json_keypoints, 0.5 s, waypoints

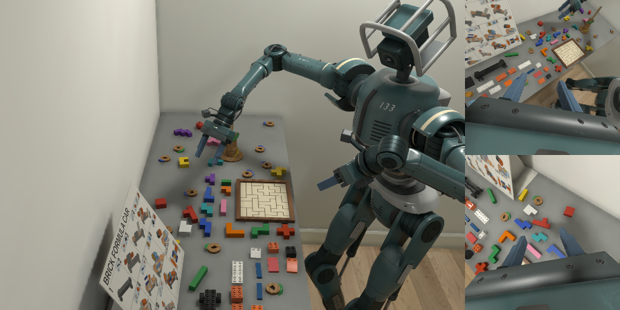R 544 -302 195, 55 27 -79, 43 -90 0, 65. L 418 235 394, 24 -66 -71, -94 -34 0, 62. Base. Camera 1148 1181 1135, -37 -78 -50, -91 41 3
{"right": {"points": [477.9, -334.3, 289.8, 525.6, -263.7, 195.3, 562.5, -340.3, 194.9]}, "left": {"points": [389.5, 314.1, 478.9, 379.9, 220.8, 393.7, 456.6, 248.4, 393.9]}, "base": [0.0, 0.0, 0.000]}

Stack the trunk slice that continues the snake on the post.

{"right": {"points": [553.5, -186.2, 209.5, 575.6, -103.6, 115.2, 635.8, -163.7, 115.0]}, "left": {"points": [389.6, 314.1, 479.2, 379.7, 220.6, 394.1, 457.2, 248.5, 394.3]}, "base": [0.0, -0.2, 0.000]}
